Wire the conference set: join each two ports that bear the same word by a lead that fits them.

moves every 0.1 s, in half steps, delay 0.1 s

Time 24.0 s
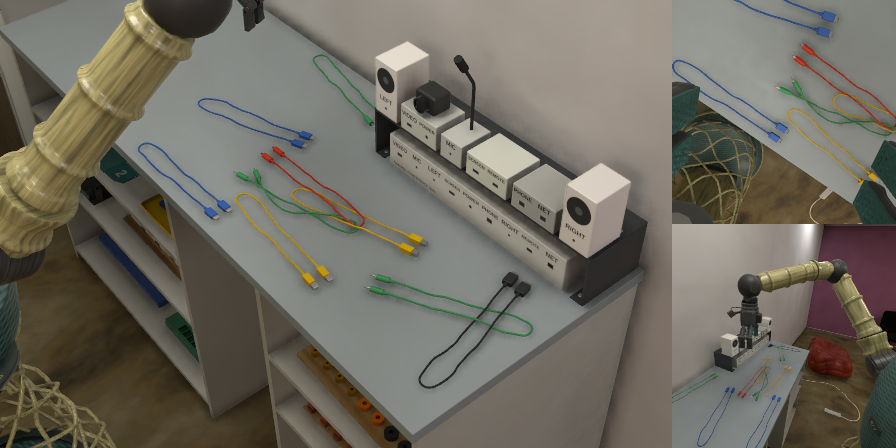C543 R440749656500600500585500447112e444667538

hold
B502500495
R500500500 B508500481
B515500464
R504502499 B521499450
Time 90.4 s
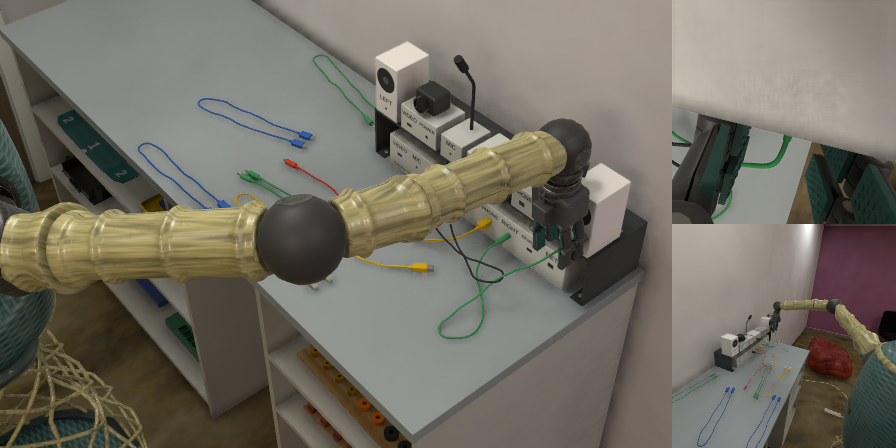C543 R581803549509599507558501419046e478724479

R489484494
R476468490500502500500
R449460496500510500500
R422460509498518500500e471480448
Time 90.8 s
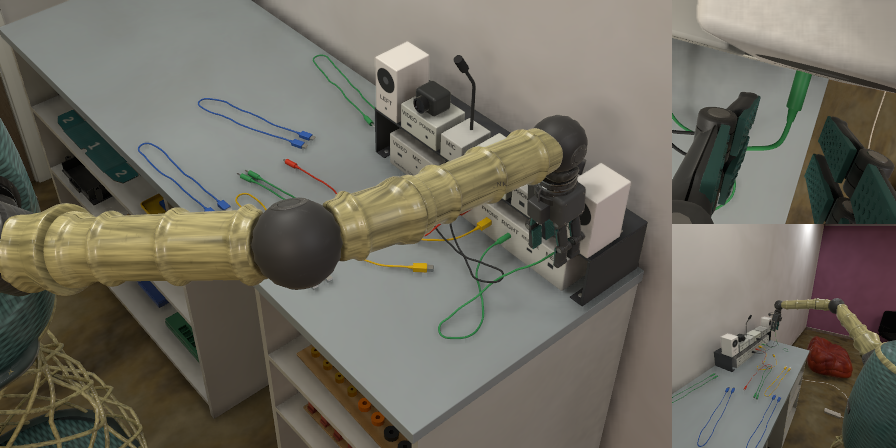C543 R578799548509599507557501418046e477722476

R400472531498524502500e474484454
R388488549498526502500
R386496559498528502500
R384498562500528502500e486478490
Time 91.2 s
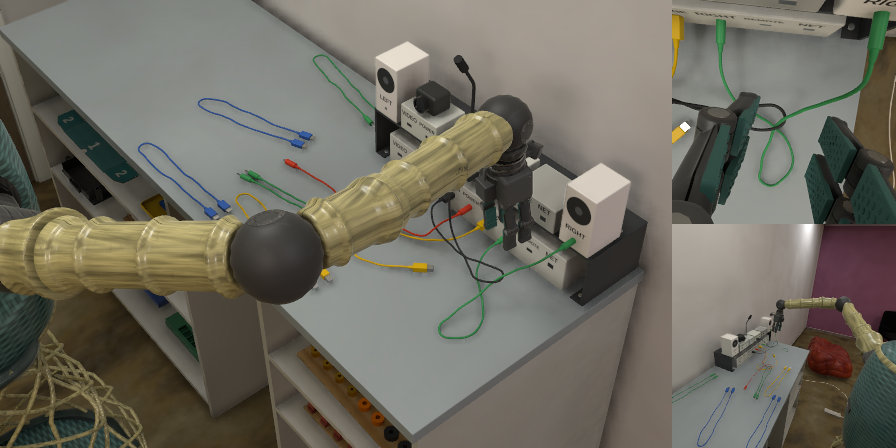C543 R557794555510599504541500409046e471718466

R384498562501528504500e489480496
R386500559501528504500e493478505
R388502559501528504500e494472515
R388502561501528504500e494464523
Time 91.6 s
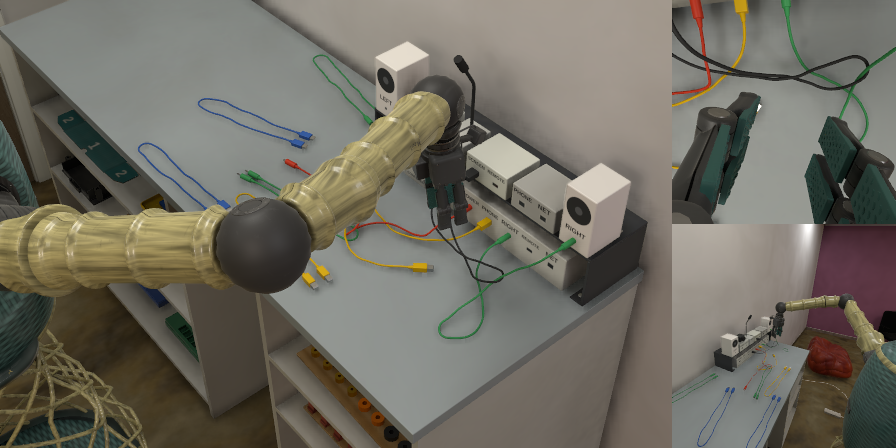C543 R532794568510599502521500402046e468712465

R386500561500528502500e495462529
R385498564500528502500e496460537
R384500562501528504500e497458543
R386502561501528504500e496456549
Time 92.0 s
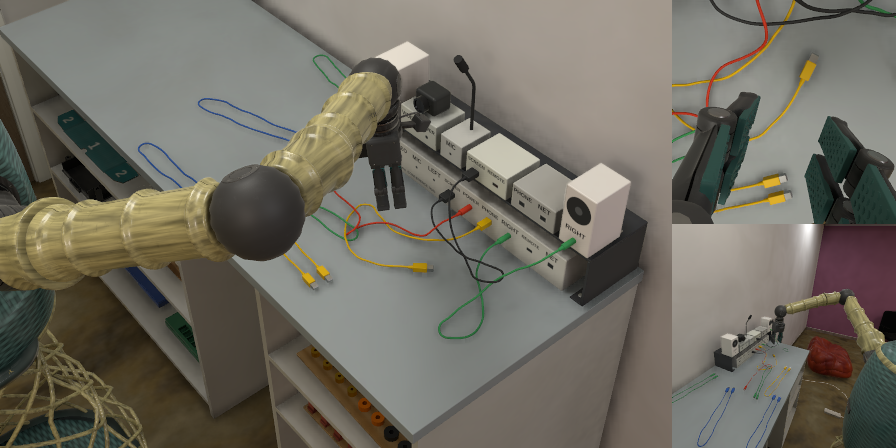C543 R508794582509600500500500400046e466704471

R386502561501528504500e495454558
R386500561501528504500e492452564
R386500561501528504500e491450570
R386500561500528502500e490452575
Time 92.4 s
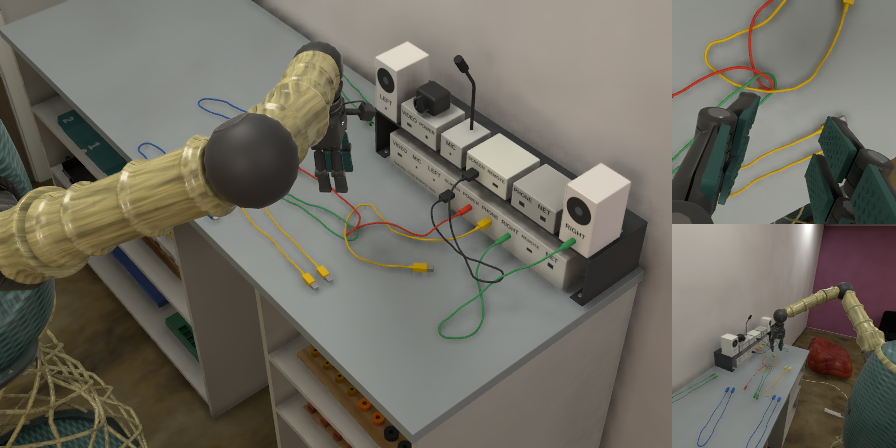C543 R484794595508600499479500402046e465693483

R386502561500528502500e487452581
R384502562501528504500e482452586
R384500562501528504500e478452591
R386500561503528504500e473454594
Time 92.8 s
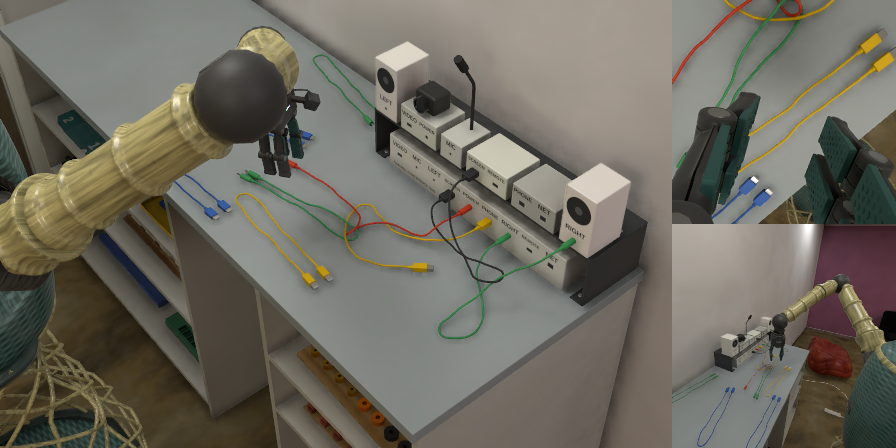C543 R460794608507600497459500409046e462682500

R386502561503528504500e467454597
R386504561500528502500e464458601
R390520559500528502500e463466609
R400542555503528504500e464476613
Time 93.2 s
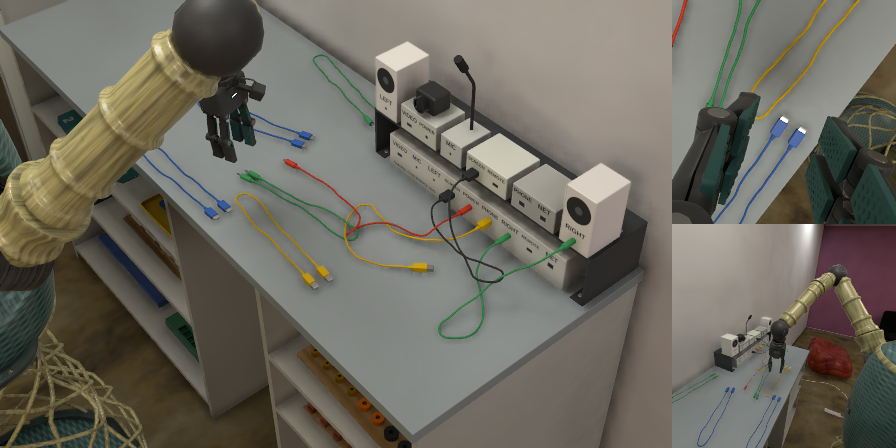C543 R437795621506600496440500420046e455672522

R426576543503526504500e478496613
R454604526503522504500
R478612512500514502500e464502615
R491600506500510502500e436488618
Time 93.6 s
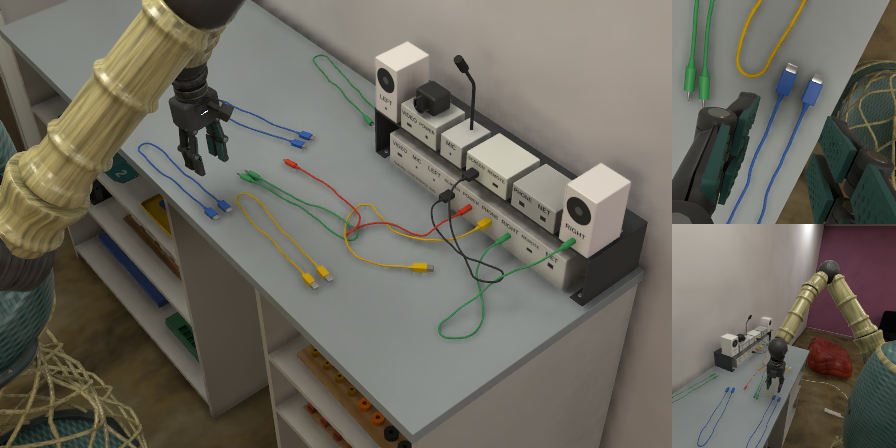C543 R423813628504600496427500432046e449669547

R494574503502508502500e435484596
R498546502e450490565
R502522498
hold
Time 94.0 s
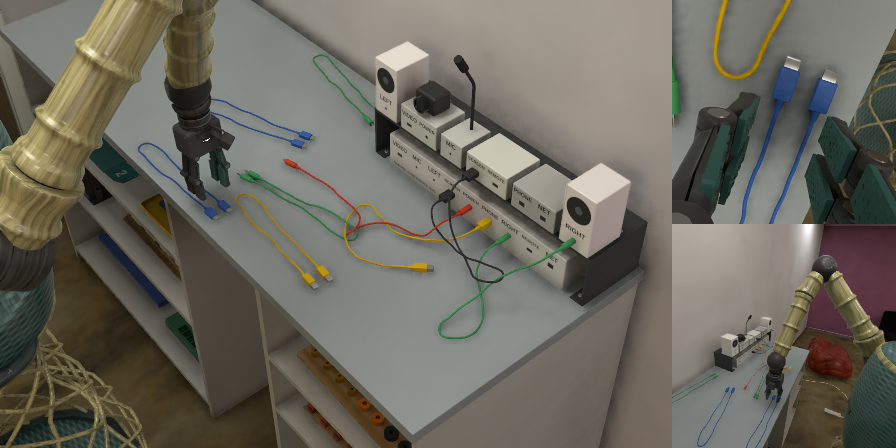C543 R422827629503600496424500435046e437667568

hold
hold
R500510510502502502479e483498521
R499522516505504503500e472500539
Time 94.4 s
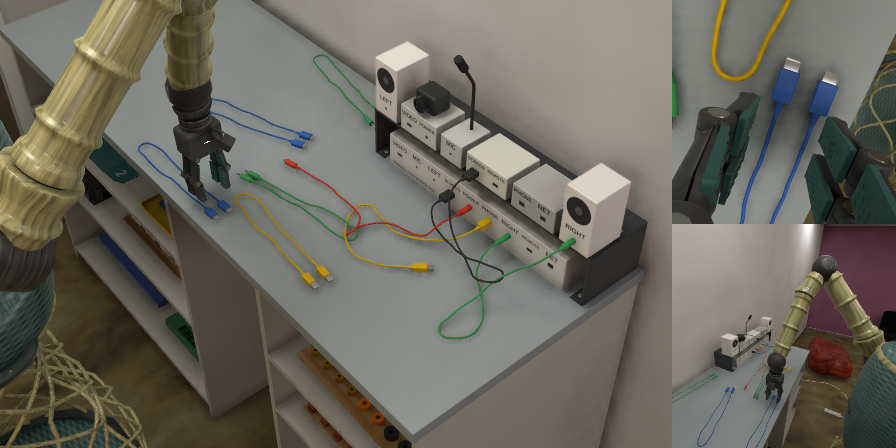C543 R422827629502600497424500435046e436667568

R497528519505504503500e471504545
R498530514504504501500e473506545
R501528506e476506538
R504522497e481504530
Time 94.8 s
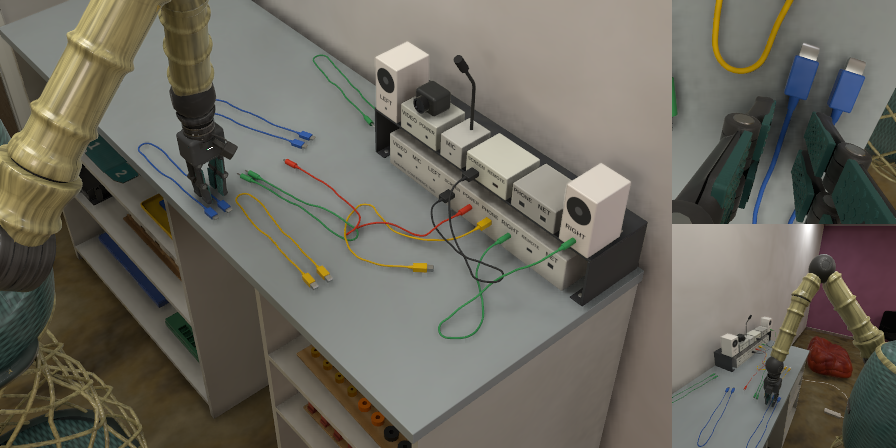C543 R422834632501600500422500437025e430668578

R507510493500500500500e483498517
R510502486498500498500e483494509
R510504488495500495500e472494517
R507504493493500495500e464494526
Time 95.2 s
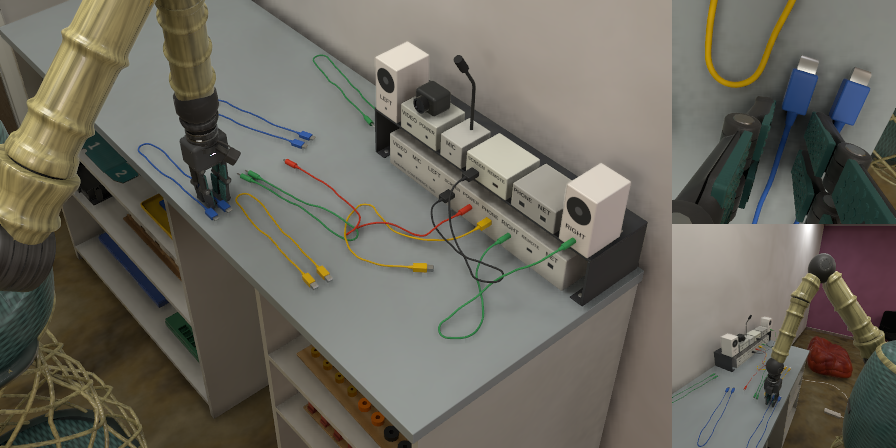C543 R424835630501600499422500437025e427668581

R503504495495500495500e471498523
R502506498497500496500e483500517
hold
hold
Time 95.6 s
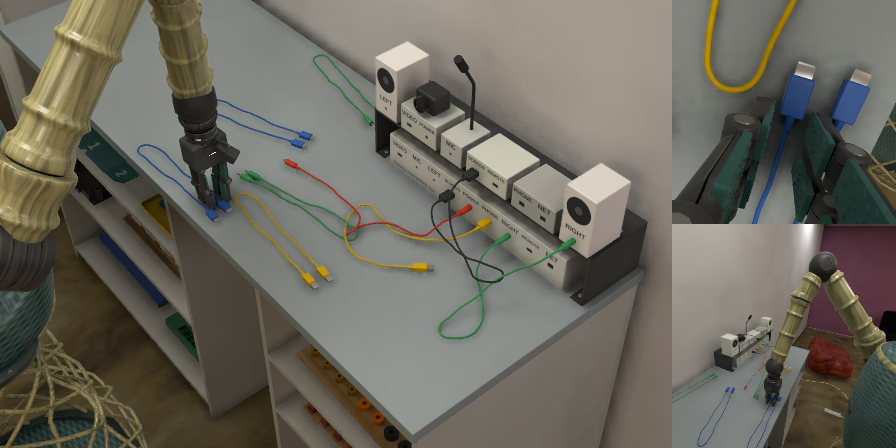C543 R424835630503600497422500438025e423667584

R502506498498500498475
hold
hold
hold
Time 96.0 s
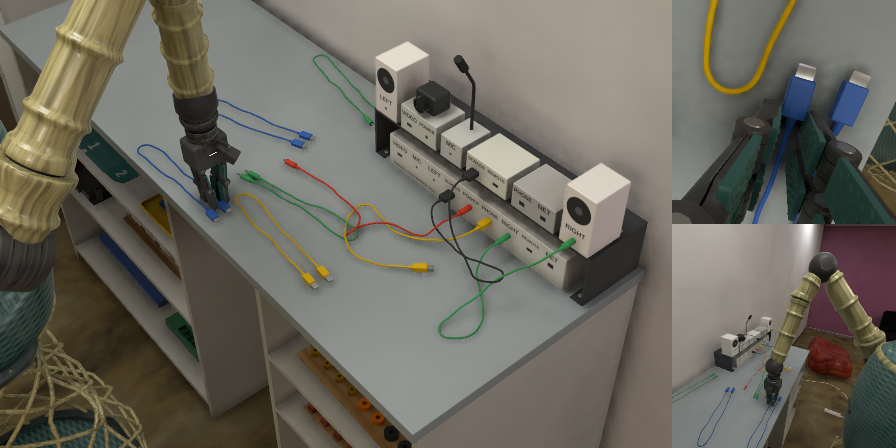C543 R424835630502600496422500438015e424667584

hold
hold
R504488497e482488499
R509472492500498498500e477476484
R528460475500492498500
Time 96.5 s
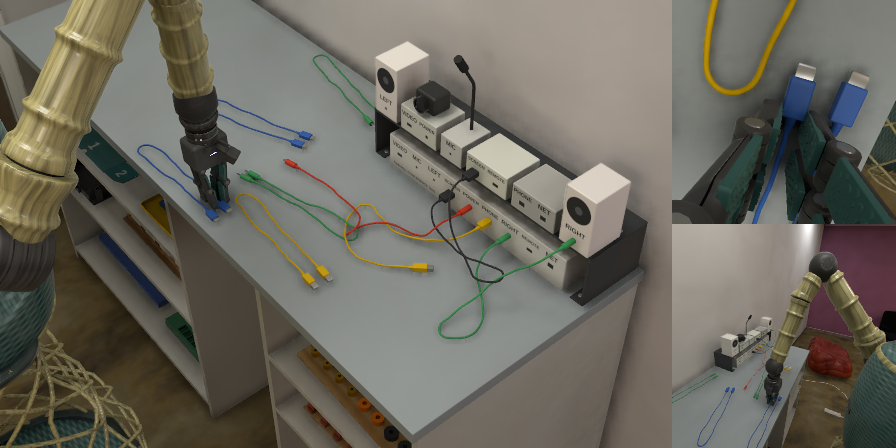C543 R424835629503600496422500438015e422666584

R555460450500486500500
R576464433500482500500e556480399
R585466425498480500500
R585466423498478498500
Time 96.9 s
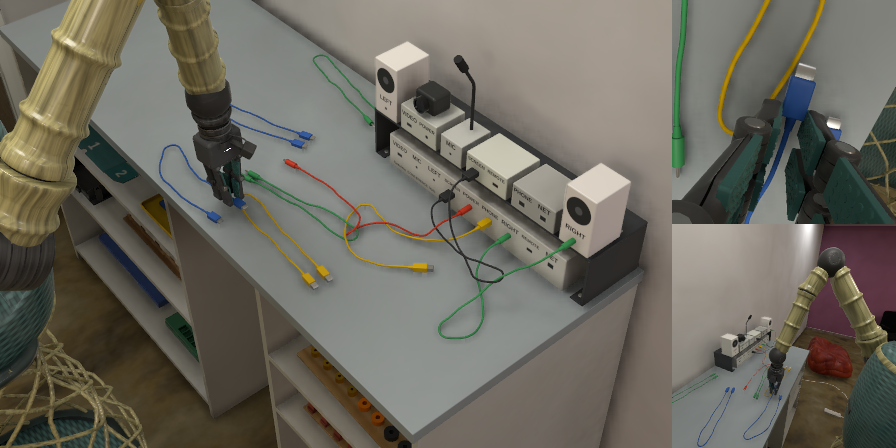C543 R435826620504600497428501431015e427661568

R585466423498478498500e549494380
R587466423498478498500e548500373
R589466423498478498500e542504372
R586468421500478498500e534508373
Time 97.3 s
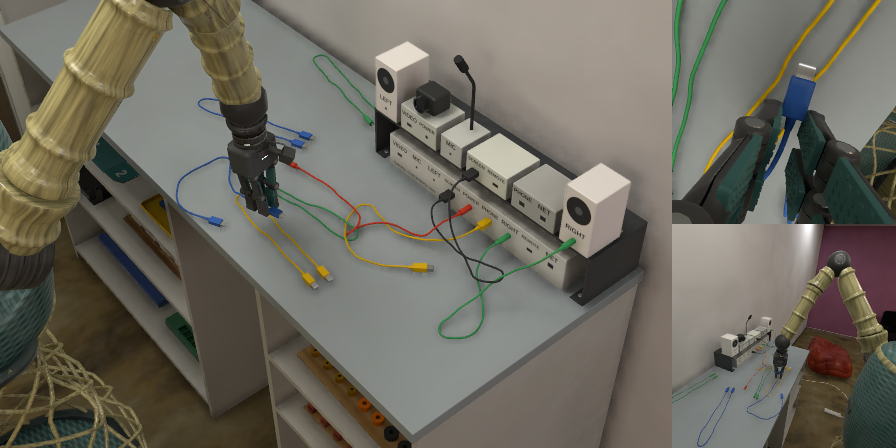C543 R453819603504600497440500420015e439660541

R584470421500478498500e528514376
R586474419498478498500e523520381
R588480417498478498500e518526386
R587486415498480498500e514530388
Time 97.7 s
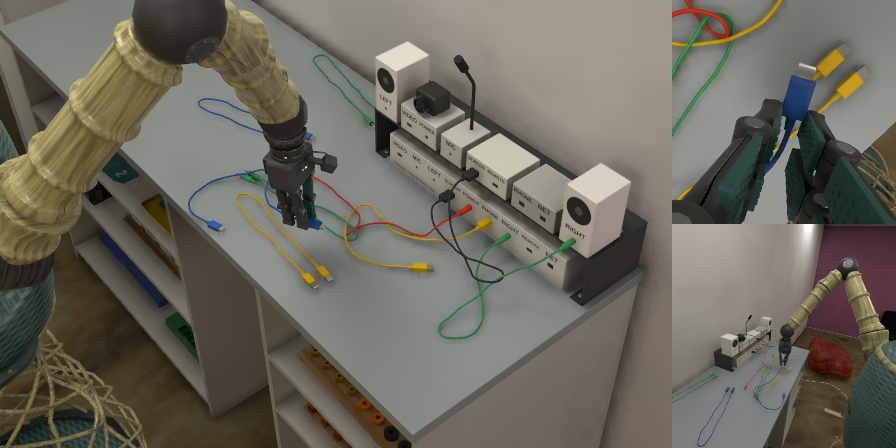C543 R472813585505600498455501411015e445663512

R585488415498480498500e511534393
R583492413498478498500e508536399
R583494411498478498500e506538404
R583494411498480498500e503540408
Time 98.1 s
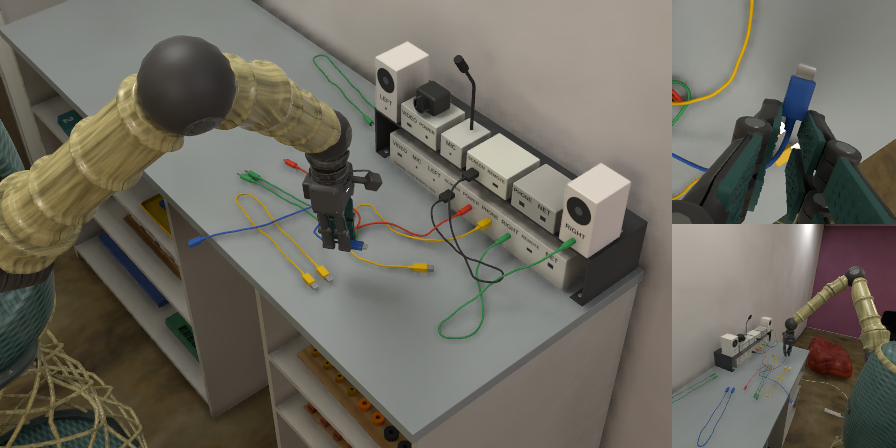C543 R490811566505600499470501405015e448671487

R583496411497480496500e500542415
R583496411497478496500e497544421
R585494413498478498500e496544428
R585494413498480498500e497546434
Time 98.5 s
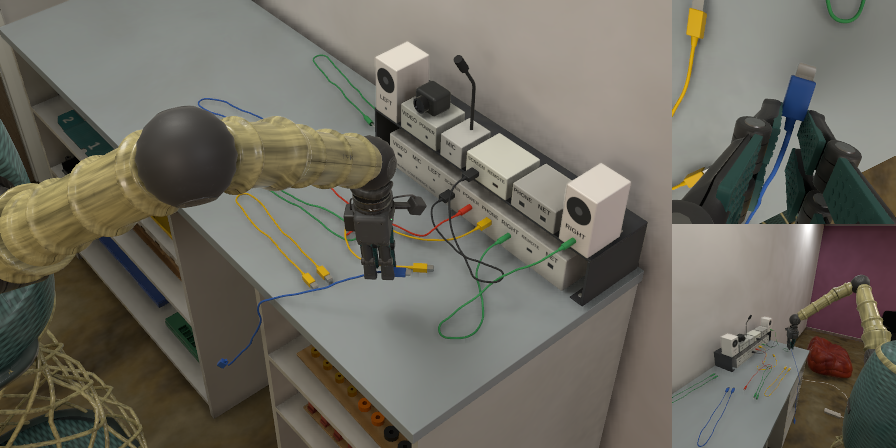C543 R507810547506600500485500401015e448681467

R583494411498480498500e497538444
R583496411498478498500e493502485
R583494413500478498500e494470527
R584492417497478496500e499464545
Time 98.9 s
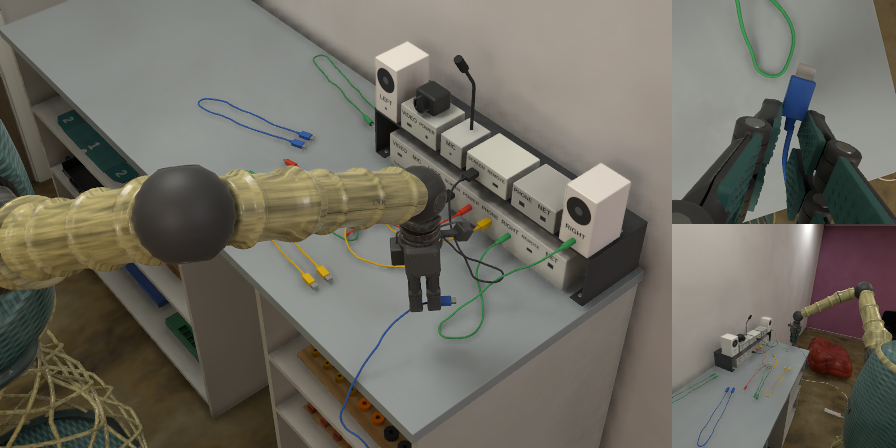C543 R525810527506600501502501400015e448689456

R585486427497478496500e509478545
R589478465499474496500e528508532
R591472513500470498500e542534521
R571472563498472498500e547530537
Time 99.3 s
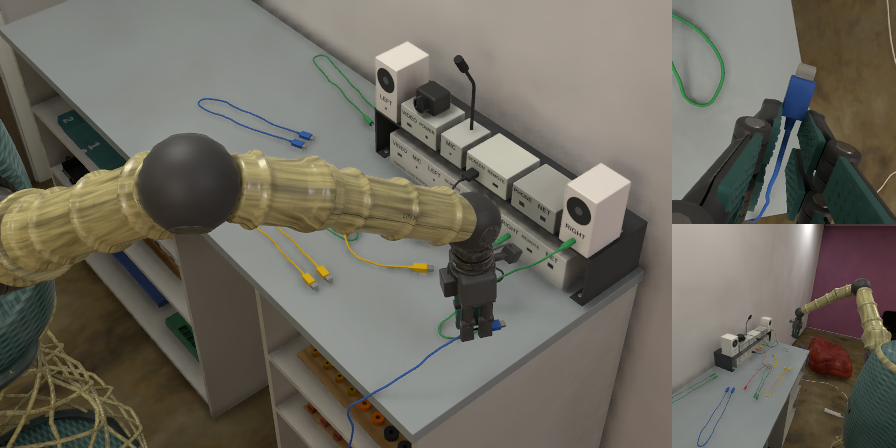C543 R544807512506600502519501402015e450685464

R544476596500478498500
R527472615500482498500
R518468621500484498500
R515468625502484498500e530504570
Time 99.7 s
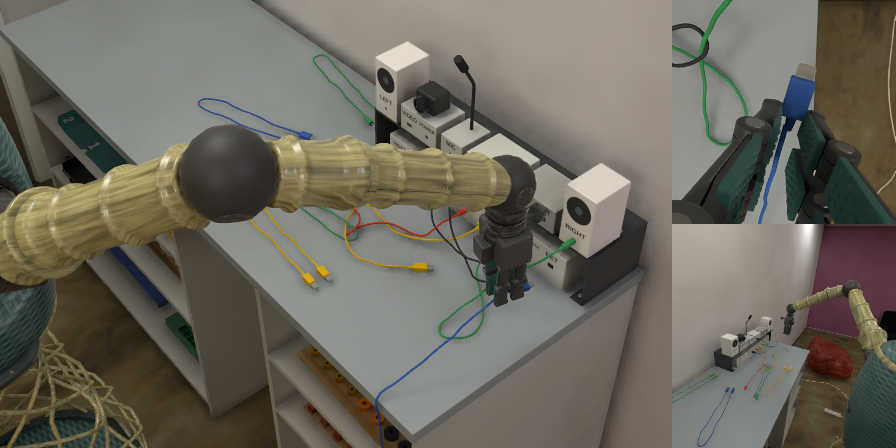C543 R556802529506600502536500407015e459689475

R514478623502484498500e531514566
R514508609502484498500
R517540588502484498500
R514570550502486500500
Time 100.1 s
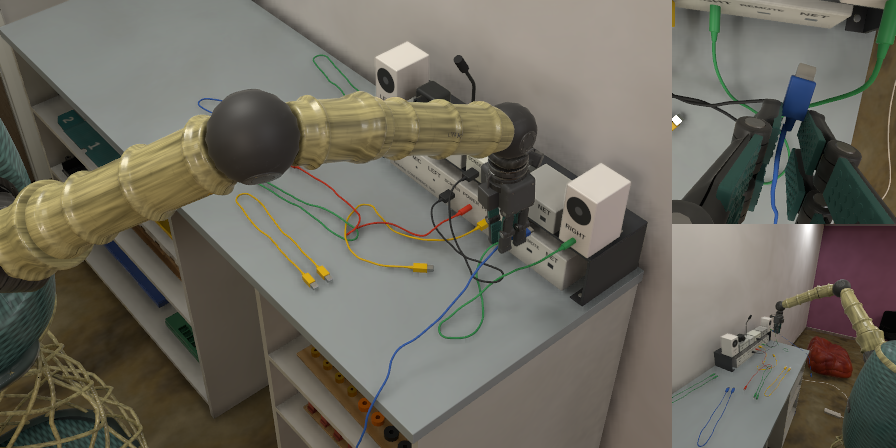C543 R560799555506600503548499412015e466690492

R511588518502488500500
R506592501502490500500e529548503
R500580500502492500500
R498558500502494498500
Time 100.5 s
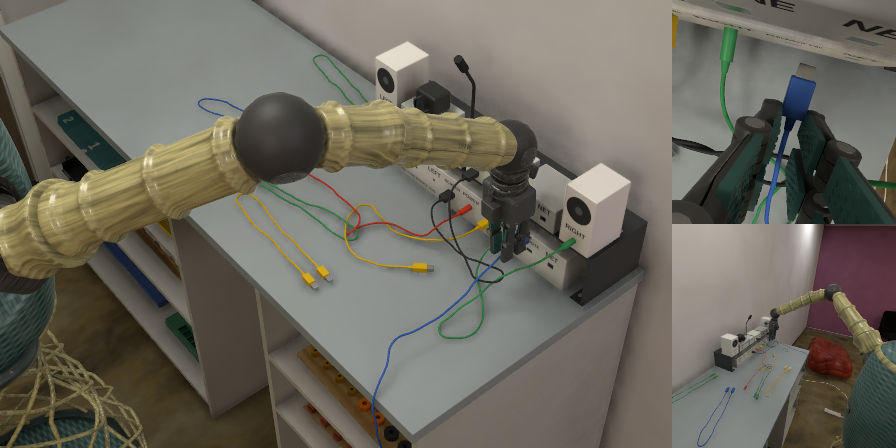C543 R563816562506600504556500417015e473699499

R496538501500496498500
R498518498
hold
hold
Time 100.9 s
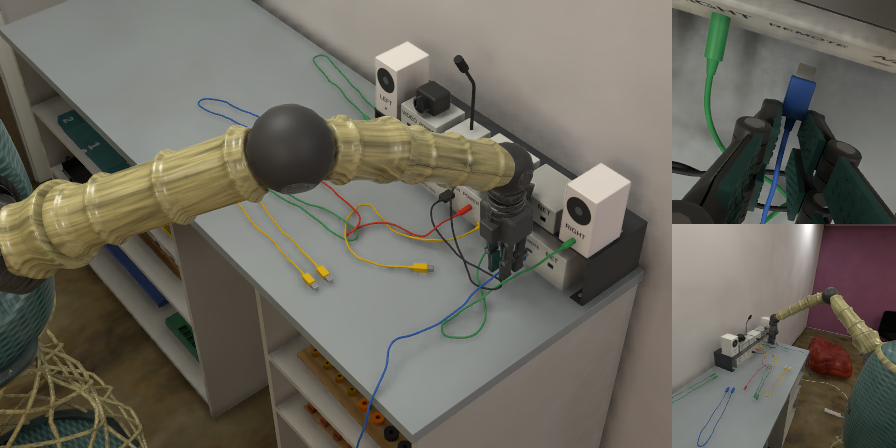C543 R563825563507600504559499419015e476704500

hold
hold
hold
hold
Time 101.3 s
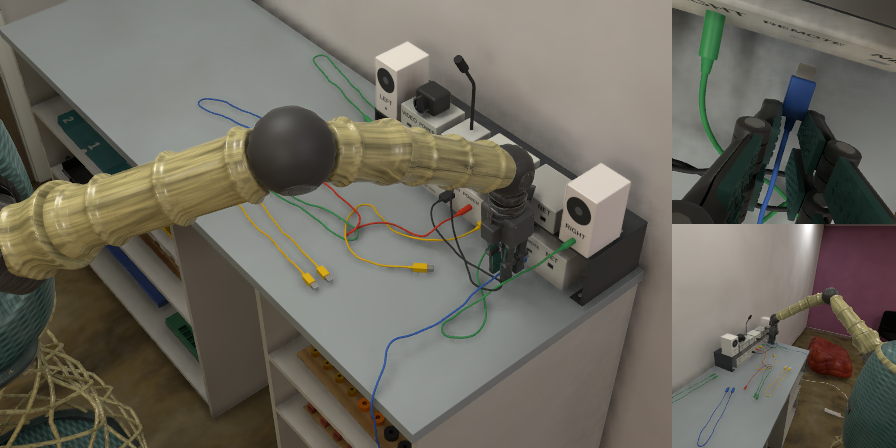C543 R563826562506600504559499419015e476704500

R498500500
hold
hold
hold
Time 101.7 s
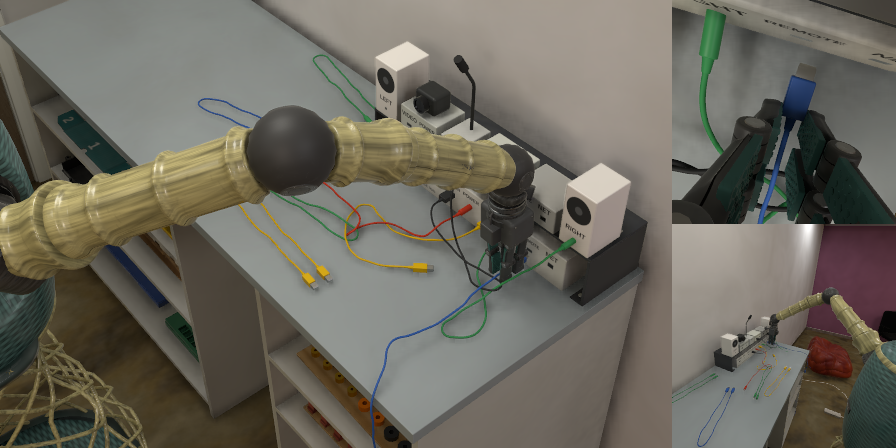C543 R563826562506600504559499419015e476704500

hold
hold
hold
hold
